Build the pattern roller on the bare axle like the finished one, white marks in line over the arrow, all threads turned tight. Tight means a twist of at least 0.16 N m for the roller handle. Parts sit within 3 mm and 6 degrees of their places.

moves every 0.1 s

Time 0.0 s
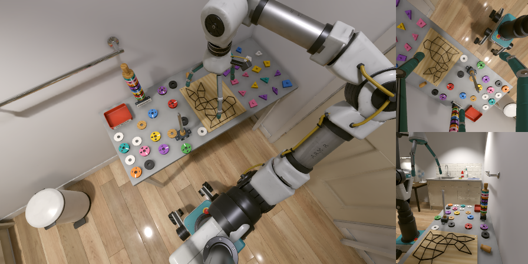C569 R514642345500600500423500436175t500404700i583548700m417548700e593580303

R500499498
B503498500
B511495500
B516492500
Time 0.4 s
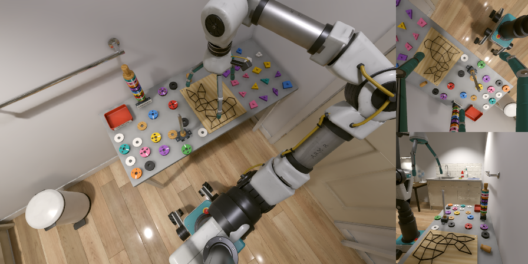C568 R514642345500600500423500436175t500404700i583548700m417548700e594581304

B513493500
hold
hold
hold
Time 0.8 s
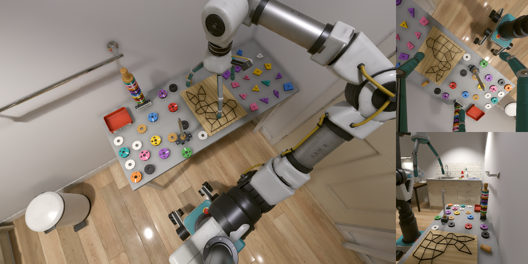C569 R514642344500600500423500436175t500404700i583548700m417548700e592581303

hold
hold
hold
hold
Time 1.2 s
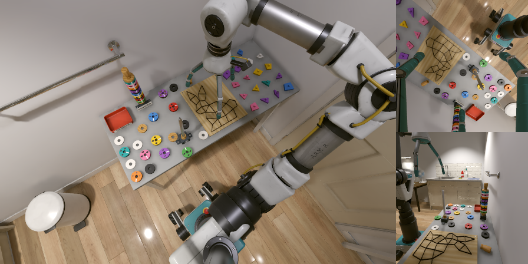C569 R514642344500600500423500436175t500404700i583548700m417548700e593580303

hold
hold
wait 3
R502498499500500501500
R505498499
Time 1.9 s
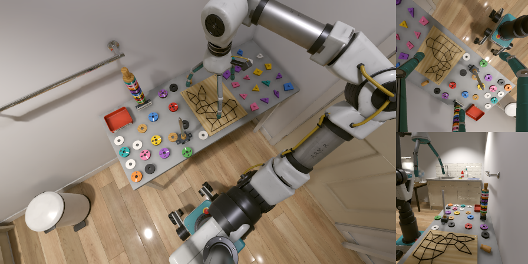C569 R514642345500600500423500436175t500404700i583548700m417548700e593581303

R508498500500500503500
R511497500500500504500e515509498
R513497501500501505500e518511496
R515497501500501505500e521513495
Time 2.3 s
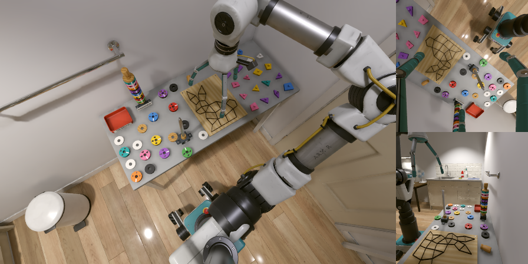C569 R517642345496600500423496436175t500404700i583548700m417548700e598583302

R517498501500500506500e524517496
R519499502500499507500e526521496
R520499501500499508500e529524496
R520501501500499509500e530528497
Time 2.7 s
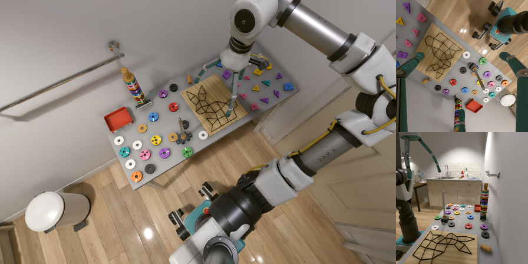C569 R523642346488599499424490436175t500404700i583548700m417548700e606589300

R519502501499498510500e530530497
R518504500499497511500e530534499
R517506500499496511500e529538500
R514508499500495512500e528542502
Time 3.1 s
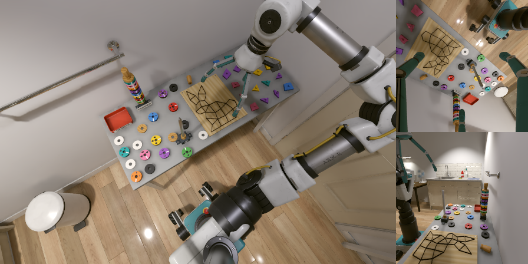C569 R528643347475597498428480434175t500404700i583548700m417548700e616599299

R511509498500494512500e526544504
R506510497500493513500
R502511496500491513500
R497512495500489513500
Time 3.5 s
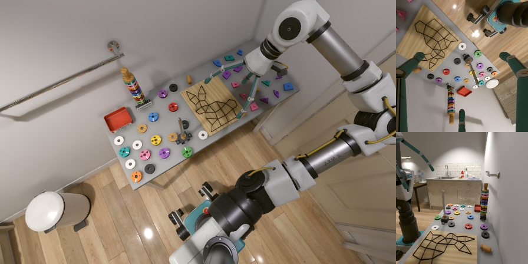C569 R530646346461592495437470429175t500404700i583548700m417548700e624614300

R492511495500487512500e510548517
R486510493501486512500e505549521
R481509492502485512500e500549525
R476507490503484512500e496546526
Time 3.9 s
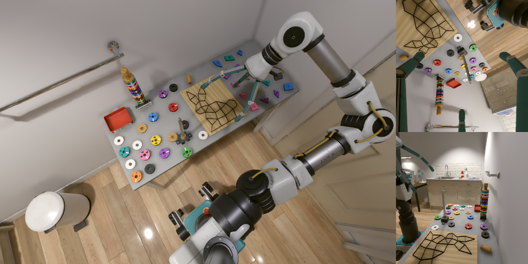C569 R525650344449585489454462420175t500404700i583548700m417548700e626630306

R472504488504482512500e491542528
R468501486505481511500e486536530
R465499484506480510500e482530531
R464497481507479508500e479522531
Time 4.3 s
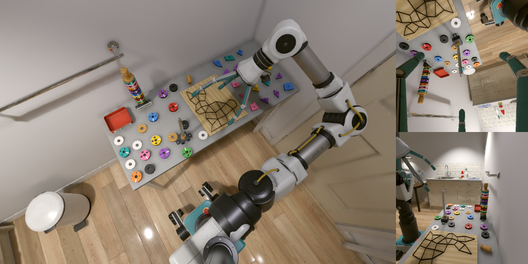C569 R515651340441579481477462410175t500404700i583548700m417548700e622643317

R463496480508479507500e475516531
R462497480508479505500e472512532
R461501483507481503500
R461507487506482499500e464504534
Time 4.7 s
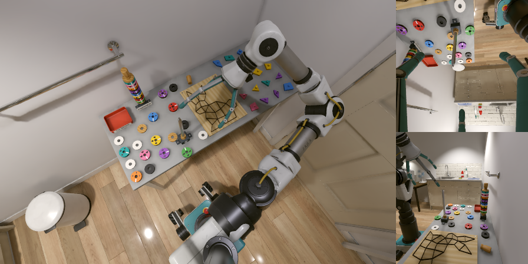C569 R502651334442577474502469405175t500404700i583548700m417548700e611649329

R462512491506484495500
R463515493506485492500e461488529
R466516494507486490500e466475522
R469516495508487489500e469468517
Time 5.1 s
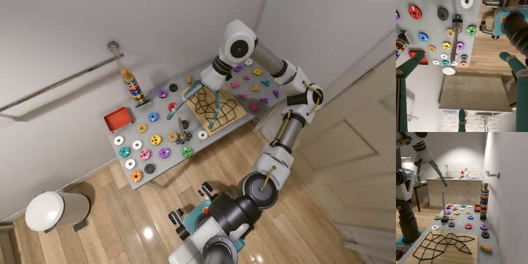C569 R491656331453583470517475405175t500404700i583548700m417548700e597647340

R472514495509489488500e468467515
R476513496510490488500
R479512499511492487500
R483510500511492487500
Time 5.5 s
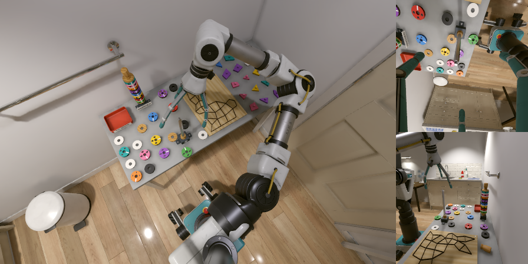C569 R483662331469591474526482405175t500404700i583548700m417548700e584637346

R487508502511494488500
R490506504511495488500e485457495
R493504505511496489500e490451490
R496502506511497489500e492449487
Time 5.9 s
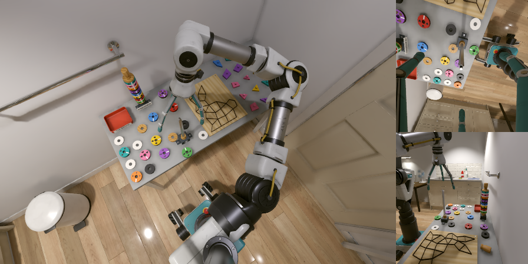C569 R481665332483597483531489406175t500404700i583548700m417548700e576626346

R498499507511498490500e491462490
R500500507509499491500e490474493
R500500508508499493500e491480494
R501499506507499494500e492484495
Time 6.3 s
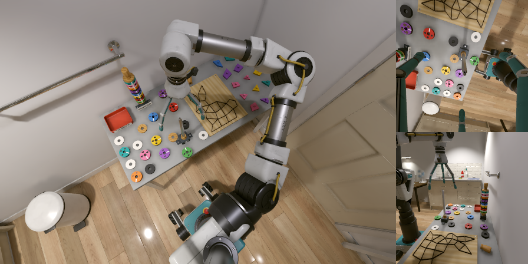C569 R482665336495600494532496405175t500404700i583548700m417548700e572614344

R501498504506499495500e495486495
R501498503504500496500
R501498502
hold
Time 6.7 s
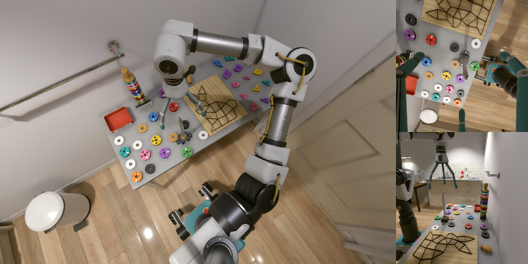C569 R482665338499600499532499405175t500404700i583548700m417548700e570610342

R500499500501500499500
R500499499
hold
hold
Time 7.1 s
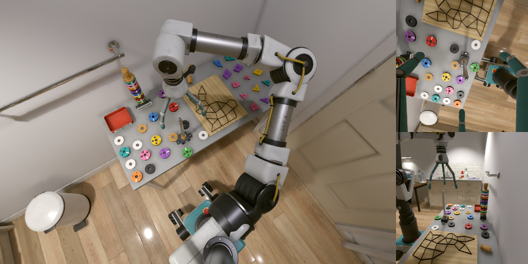C569 R482665339500600500532500405175t500404700i583548700m417548700e569609342

hold
hold
R499498497
R499497496
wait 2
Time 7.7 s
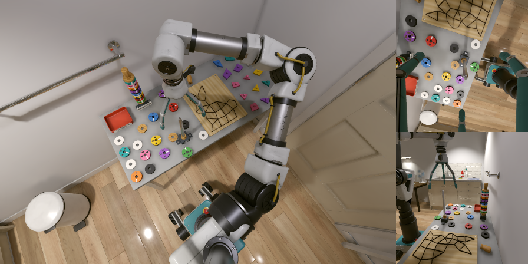C569 R482665338500600500532500405175t500404700i583548700m417548700e569609342

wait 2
Rt500506500i495497500m505497500
Rt500512500i490494500m510494500
Rt500512500i490494500m510494500
Rt500511500i491495500m509495500
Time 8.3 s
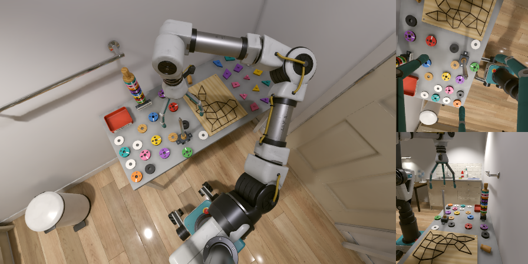C569 R482665338500600500532500405157t500415700i574542700m426542700e569609342

Rt500511500i490495500m510495500
Rt500511500i490495500m510495500
Rt500511500i491495500m509495500
Rt500511500i491494500m509494500
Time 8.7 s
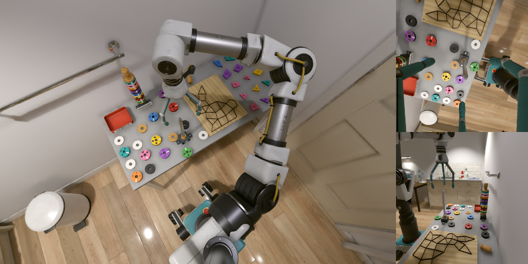C569 R482665338500600500532500405130t500429700i562536700m438536700e569609342

Rt500511500i491494500m509494500
Rt500511500i490494500m510494500
Rt500511500i490494500m510494500
Rt500511500i490494500m510494500
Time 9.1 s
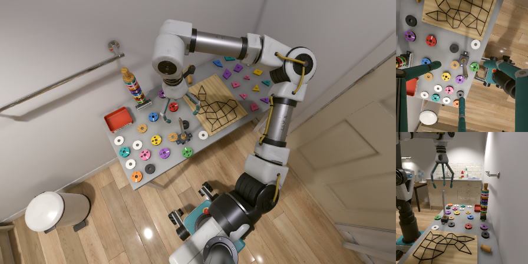C569 R482665338500600500532500405101t500444700i550529700m450529700e569609342

Rt500511500i490494500m510494500
Rt500504500i495497500m505497500
Rt500516498i479488497m521488497
Rt500502500i497499500m503499500
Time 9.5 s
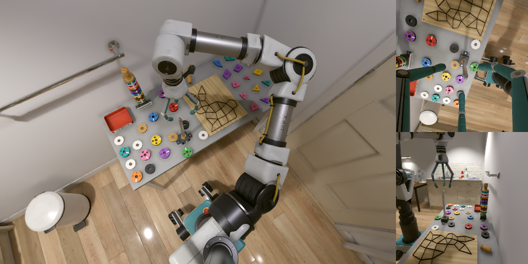C569 R482665338500600500532500405074t500456699i537521699m463521699e569609342

Rt500512498i486492498m514492498
Rt500494501i508505501m492505501
hold
hold
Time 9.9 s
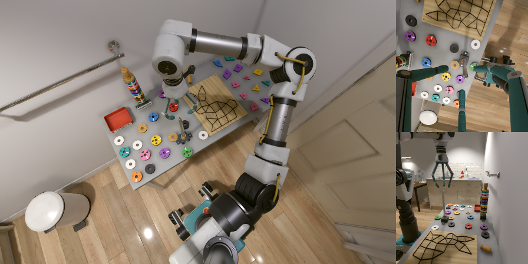C569 R482665338500600500532500405070t500458700i535520699m465520699e569609342

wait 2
R500498499
R500497499
R495494497
R486490496500498500500
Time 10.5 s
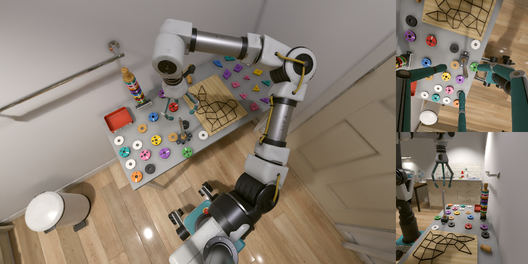C569 R482664338500600500532500405076t500456700i538522699m462522699e569609342

R470486493500490500500
R452484490500477500500e456485500
R445490488500468501500
R447501488500464501500
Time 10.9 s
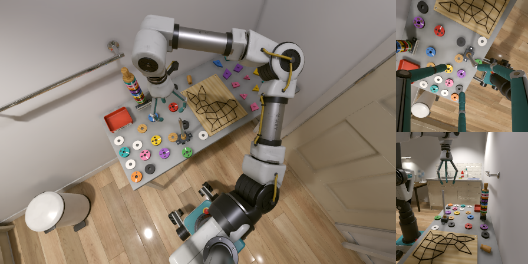C569 R469660336500600500551499414076t500456700i538522699m462522699e556604342

R459521490501461501500
R469541493501457501500
R480558496500458501500
R490568497500464501500e493532515
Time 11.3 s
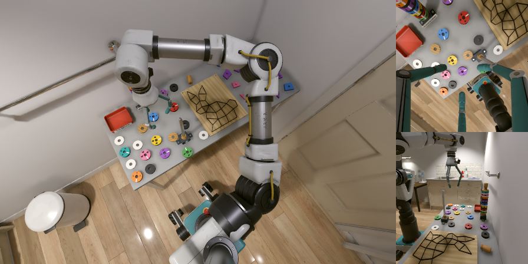C569 R458671334500600500584500446076t500456700i538522699m462522699e545609345

R499574499500476501500
R506575499
R511576500
R514575501500499500500
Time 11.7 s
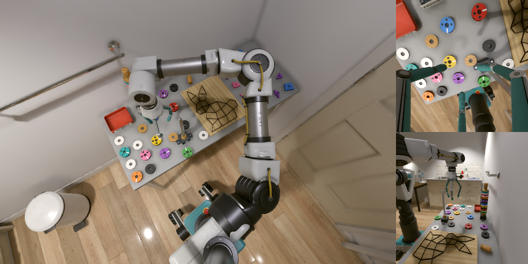C569 R458696334500600500594500465076t500456700i538522699m462522699e546620350

R517574501e512534510
R519572502e512531508
R518562501e512526506
R516548501
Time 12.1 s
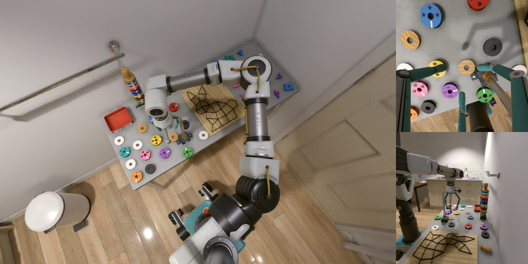C569 R464721335500600500594500466076t500456700i538522699m462522699e549630353

R510530500
hold
hold
R500500499
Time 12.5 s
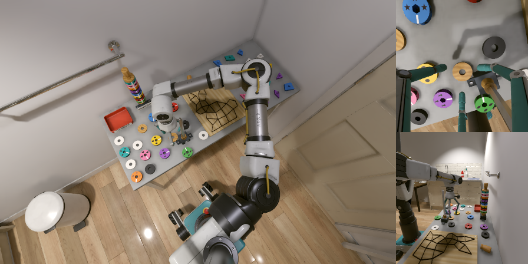C569 R466728335500600500594500466076t500456700i538522699m462522699e551634353

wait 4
R500500499
R500502499
R501505499
R501506499
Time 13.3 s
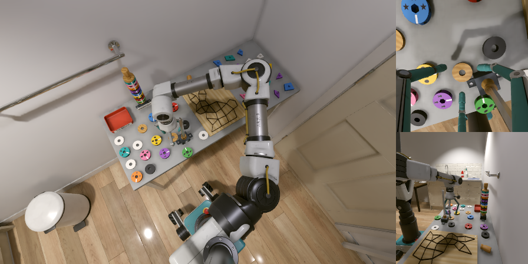C569 R467730335500600500594500466076t500456700i538522699m462522699e551634353

R500506499
R500505499
R499505499
R500506499
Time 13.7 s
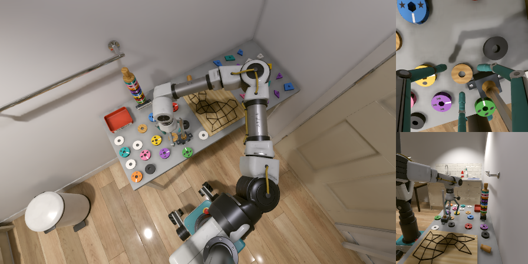C569 R467732335500600500594500466076t500456700i538522699m462522699e551635354

R500506499
R500506499
R500506499
R500506498
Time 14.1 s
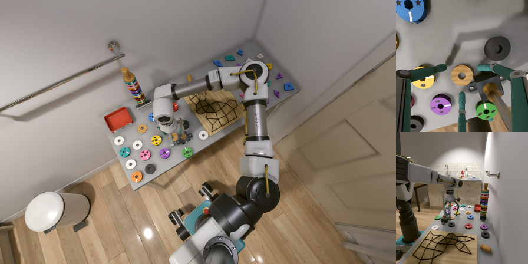C569 R467734335500600500594500466076t500456700i538522699m462522699e550637354

R500506498
R500505498
R500505499
R500506499
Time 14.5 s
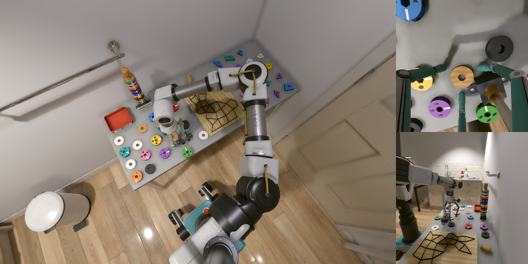C569 R467736335500600500594500466076t500456700i538522699m462522699e550637354

R500499499
hold
hold
hold
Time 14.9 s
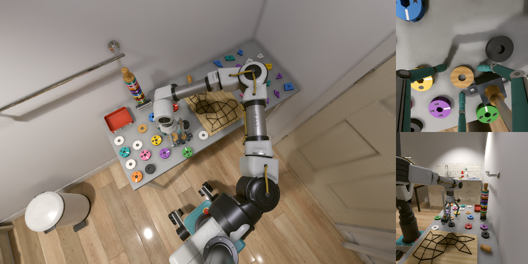C569 R467736335500600500594500466076t500456700i538522699m462522699e550638354

Ri501500501
hold
Rt500502499i499499500m501499500
Rt500508500i494496500m506496500
Rt500512500i490494500m510494500
Rt500512500i490494500m510494500
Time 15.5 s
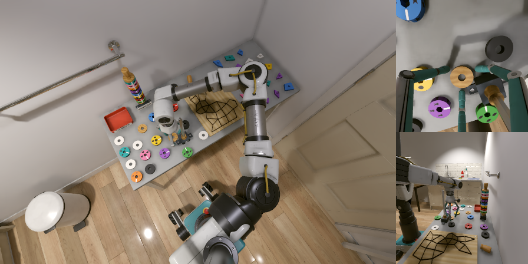C569 R467736335500600500594500465059t500466700i532518700m469518699e550638354

Rt500502500i498498500m502499500
Rt500508498i490494498m510494498
Rt500515496i482489495m518489495
Rt500521494i475486492m525486492
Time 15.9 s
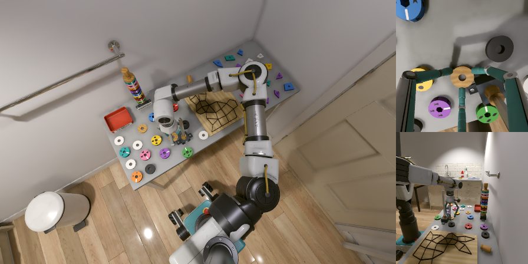C569 R467736335500600500594500466046t500471698i525514699m474515699e550638354

R500498498
R499491498t500517496m523486493
R498481499m523485492
R495463499
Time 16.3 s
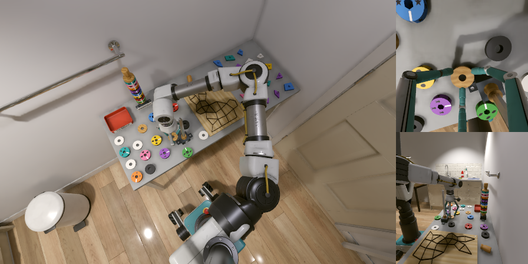C569 R466733335500600500594500465045t500472698i525515698m475516699e550637354

R492446500500502500500
R489432500500506500500e500471494
R488427500500511500500
R488425500500516500500
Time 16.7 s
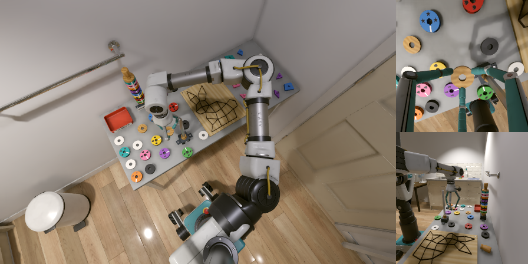C569 R463712336499600500591500458045t500472698i525515698m475516699e550628352

R488425500500519500500
R490424499500521499500
R492424499500523499500e496466488
R499425498500523499500
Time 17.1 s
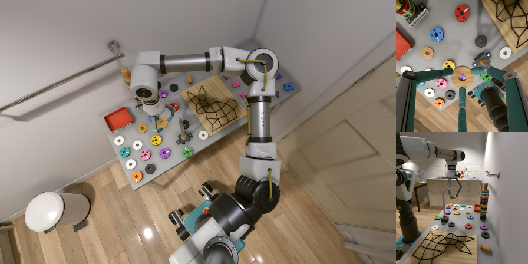C569 R460687336500600500578500437045t500472698i525515698m475516699e548618349

R505427497500523500500m522484492
R515438496500520500500
R524453496500516500500
R538473495500514499500
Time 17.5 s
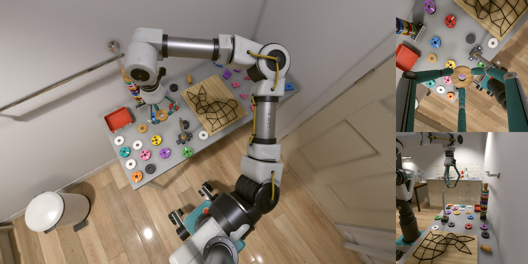C569 R465667336500600500562500421045t500472698i524515698m474515699e552609345

R549488493500513499500
R549498493500512500500e548508496
R541504493500509500500
R525504495
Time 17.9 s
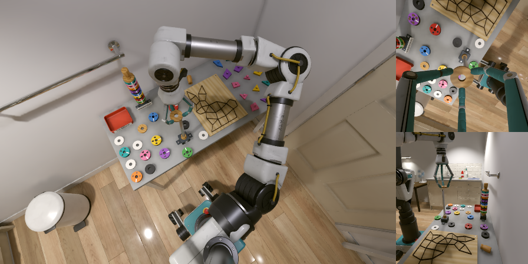C569 R480666334499600500551500414044t500472698i523513698m474516699e566610343

R512503497500502499500i480489494m523485492
hold
hold
Ri482491495m522483493
hold
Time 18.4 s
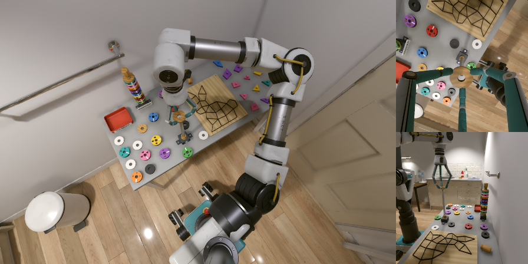C569 R482667333500600500550500414044t500472698i523513698m474516699e569611343

R500501498m522482492
R500505498
R501510499i484491495m521482492
R500514499
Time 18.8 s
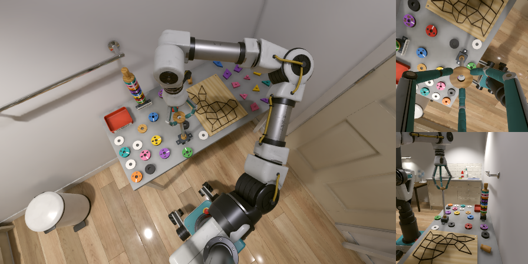C569 R482669333500600500550500414044t500472698i522514698m474515699e569612343

R500516499
R500516498
R500518499500500499500
R500523500498500498500
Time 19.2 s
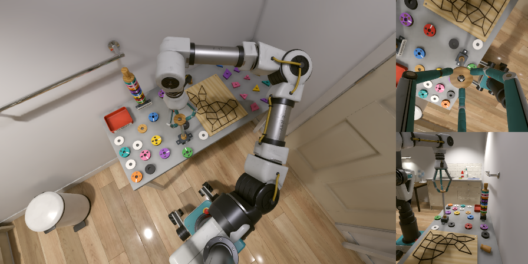C569 R482674333500600500550500414044t500472698i522514698m473515699e569614344

R499533501493500496500
R497545502487500492500e488522512
R497556504481500489500e479526514
R496563504478500487500
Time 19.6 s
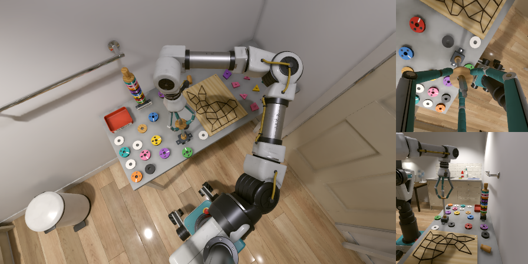C569 R482688334508599487550485415044t500471698i522514698m473515699e565620348

R497565504480500489500t499517496i485491496m521482492
R499564501
R500561499496500498500
R501553497501500501500t499517496i485488495m522482492
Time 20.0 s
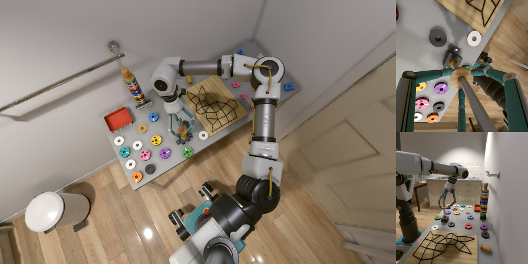C569 R482708334517594470547466419045t500472698i522515698m473515699e558630352

R501542497503500502500e500515503
R501532497t499517496m523482491e499511502
R500522498e498505501
R500512498e500506501
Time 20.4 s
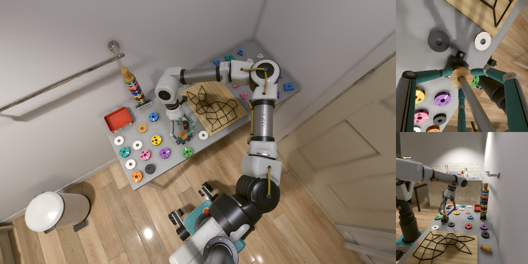C569 R482721334516595472548468418044t500472698i522515698m473515699e558634353

Rt499517496i486488496e500502500
hold
hold
hold
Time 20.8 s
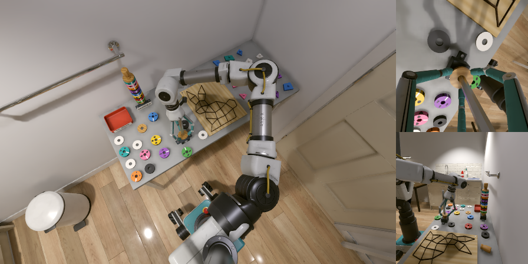C569 R481723335516595473548468418044t500471698i522514698m473515699e557635354

R500499499
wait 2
Rt499517496i487489496m523483492
Rt499517496i488489496m522483492
Rt499508498i494495498m511492497
R500499498t500499500i499500500m499500500
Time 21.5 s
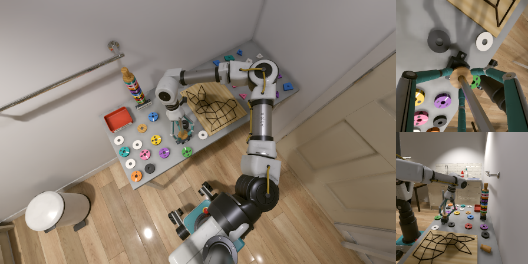C569 R482723335516595473548468418045t500471698i523514699m473515699e557635353

Ri501500500m499500500
Rt500499500i501501500m499500500
Rt500498500i502501500m499500500
Rt500497500i503502500m497501500
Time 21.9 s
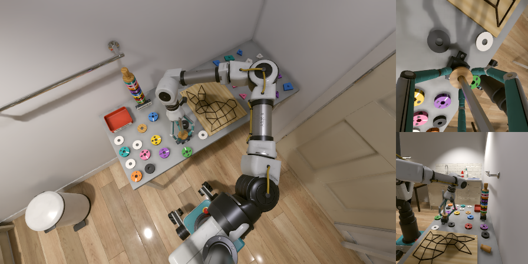C569 R482723334516595473548468418050t500468698i524516699m471516699e557635353

Rt500490500i510505500m492505500
Rt500487501i513507501m490506501
Rt500490501i511505501
R500499499m497502500
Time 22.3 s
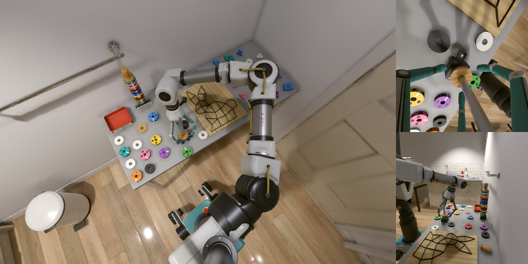C569 R482723334516595473548468418076t500455699i537522700m461522700e557635353

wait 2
Ri501500500
R500497498
R500490498
R500480498
